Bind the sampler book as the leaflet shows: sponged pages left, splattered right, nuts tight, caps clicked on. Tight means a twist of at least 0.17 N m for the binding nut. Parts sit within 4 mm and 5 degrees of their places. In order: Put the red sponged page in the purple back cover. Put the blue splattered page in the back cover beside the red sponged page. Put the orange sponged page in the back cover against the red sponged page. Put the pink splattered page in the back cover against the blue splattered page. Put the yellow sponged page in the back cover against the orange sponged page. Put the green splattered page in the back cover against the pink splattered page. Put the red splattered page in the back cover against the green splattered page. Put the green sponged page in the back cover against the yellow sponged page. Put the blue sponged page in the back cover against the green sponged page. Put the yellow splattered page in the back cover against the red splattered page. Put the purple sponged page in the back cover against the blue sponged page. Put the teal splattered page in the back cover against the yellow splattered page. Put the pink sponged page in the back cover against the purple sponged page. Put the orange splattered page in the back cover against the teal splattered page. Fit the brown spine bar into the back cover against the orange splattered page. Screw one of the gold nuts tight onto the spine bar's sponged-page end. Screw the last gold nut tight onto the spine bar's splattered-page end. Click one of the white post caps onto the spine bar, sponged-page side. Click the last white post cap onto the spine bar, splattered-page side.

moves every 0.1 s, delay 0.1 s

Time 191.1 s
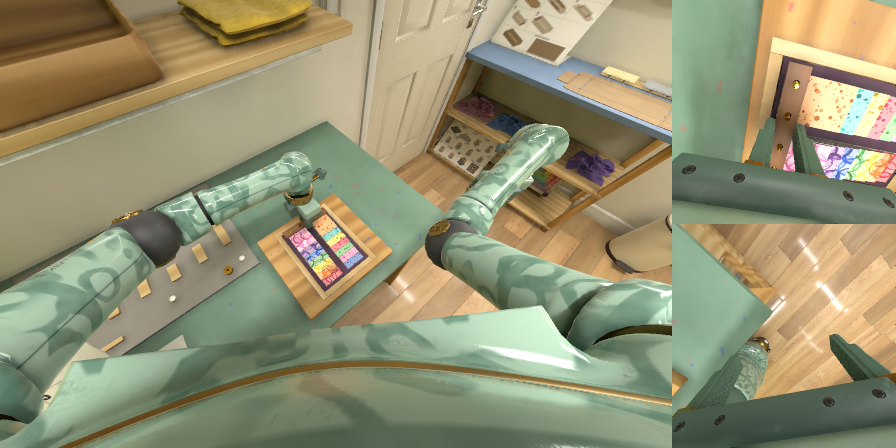C559 R601633344500600500599500512110e551592294 L477647339501600500563500422030e424580290

hold
L500499499
L499495499
L498490498
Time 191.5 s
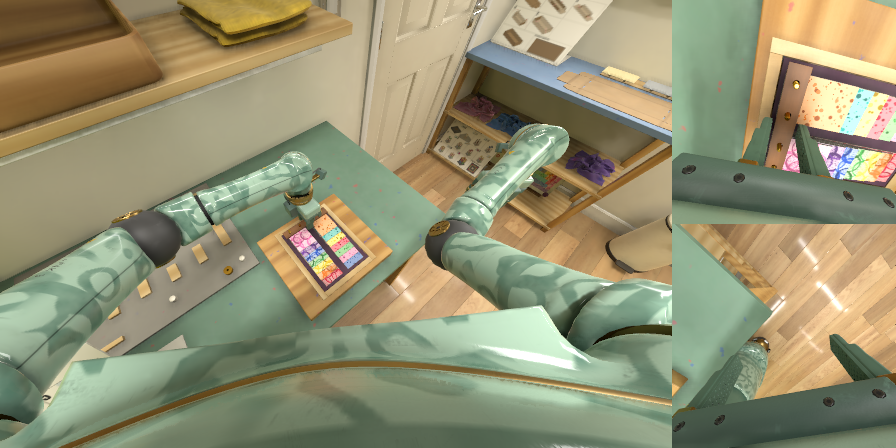C559 R601633344500600500599500512110e551592294 L477647339501600500563500422031e423580290

L492486494500499501500
L483484488
L472489480
L462496473
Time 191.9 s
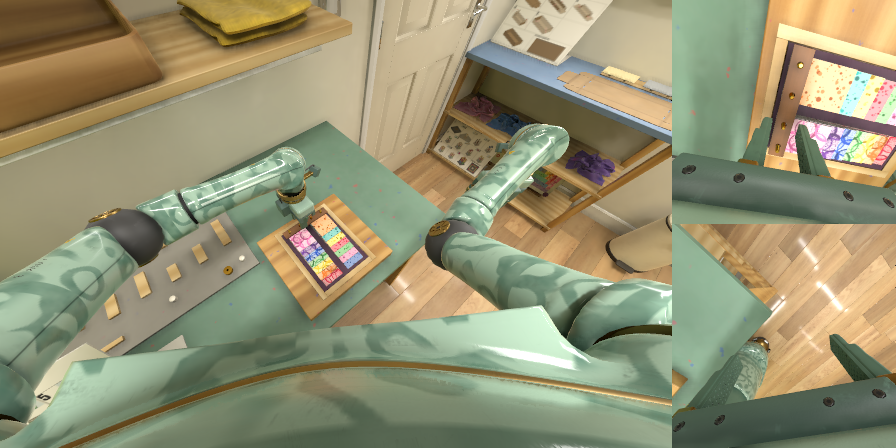C559 R601633344500600500599500512110e551592294 L472641335500600501563501423031e417578290

L457500469499499500500
L454501468
L454502467
L454503467499499500500
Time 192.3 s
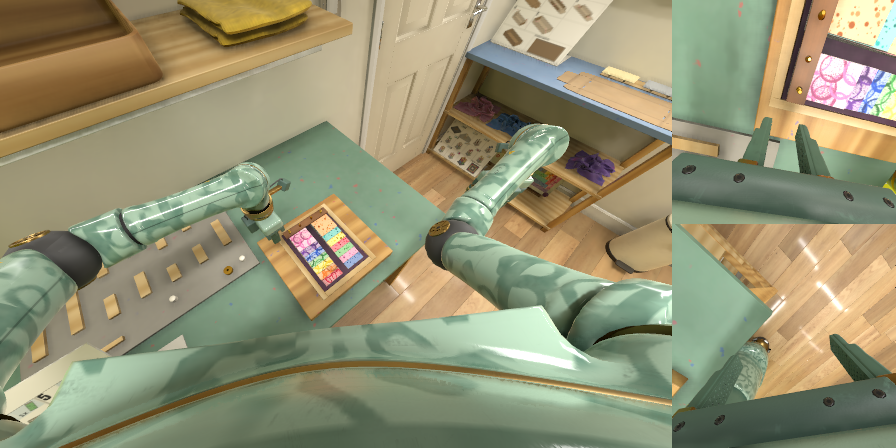C559 R601633344500600500599500512110e551592294 L453640322500600501564501423031e398577280

L454504467
L454506467
L455506468499499500500
L454505468
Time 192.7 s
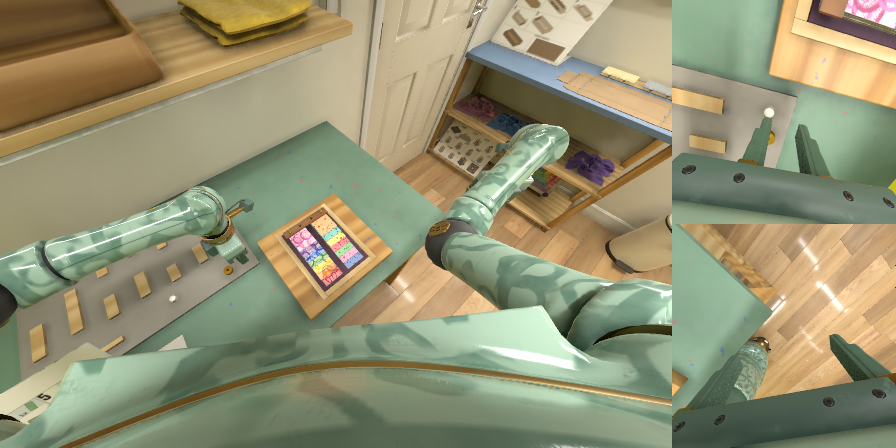C559 R601633344500600500599500512110e551592294 L433643308500600500565500424031e380573263

L455505468
L454505468
L454504468500499500500
L455503468
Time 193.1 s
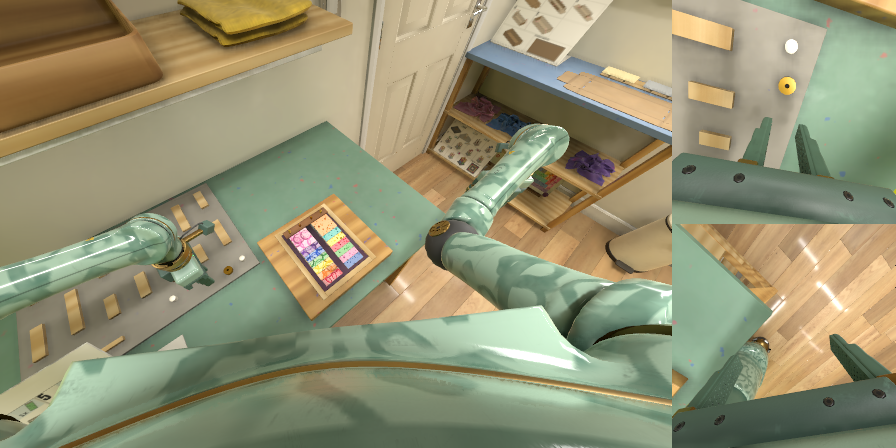C559 R601633344500600500599500512110e551592294 L413645294500600500566500425031e368565246

L455503468
L455503468500499500500
L455502468
L454502468499499501500
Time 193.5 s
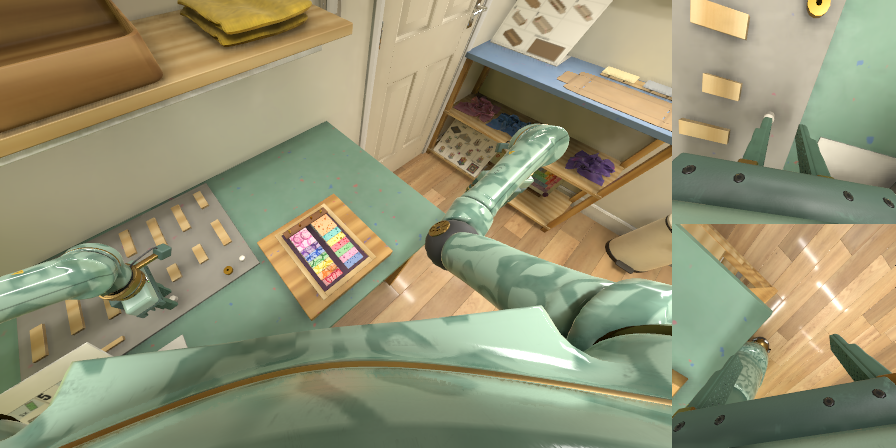C559 R601633344500600500599500512110e551592294 L393647280501600501567500426031e362551231

L455503468
L456503469500499500500
L454502468
L455502468500499500500
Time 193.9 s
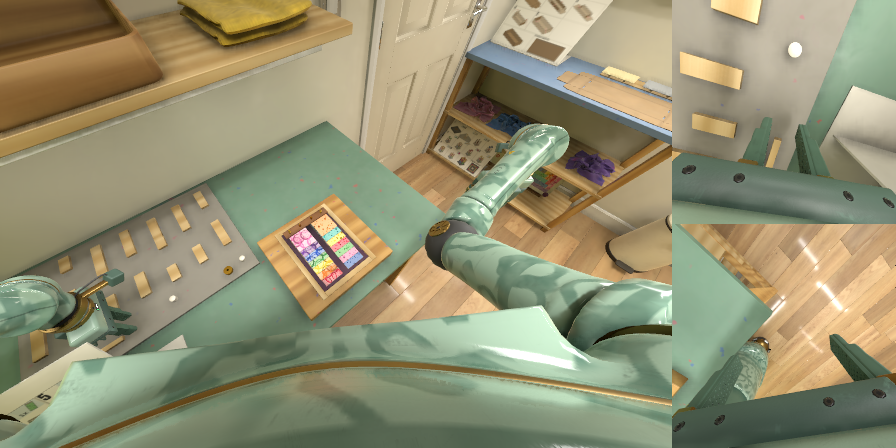C559 R601633344500600500599500512110e551592294 L373648267500600500568500427031e360539222

L455502468
L455503468
L455503468500499500500
L455502469
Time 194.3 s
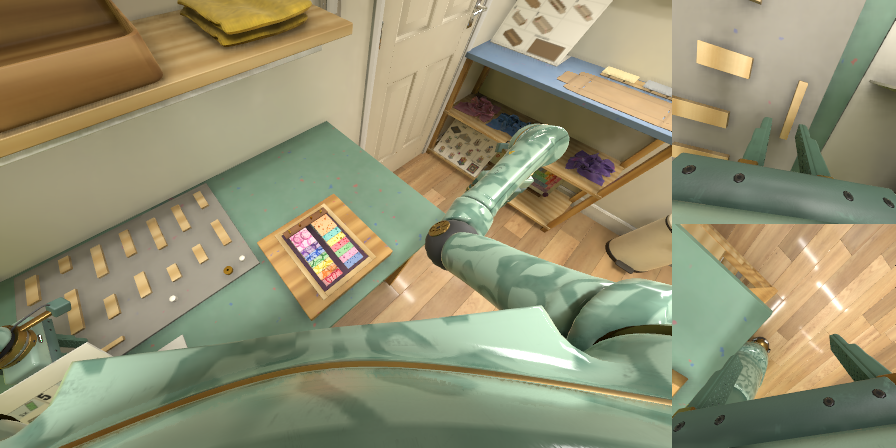C559 R601633344500600500599500512110e551592294 L353650253500600500569500427031e361531218

L457502471
L461502473
L471501479500500500500
L482501487
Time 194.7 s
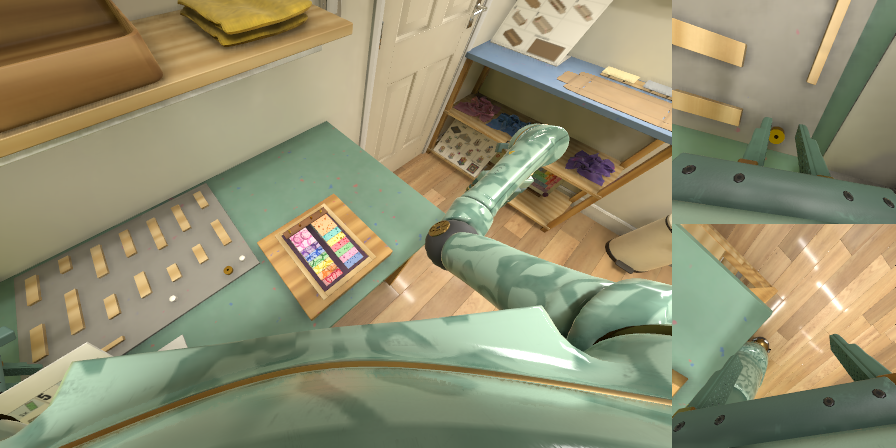C559 R601633344500600500599500512110e551592294 L335651240500600500569500428031e361531217

L491500493
L497500497
hold
hold
hold
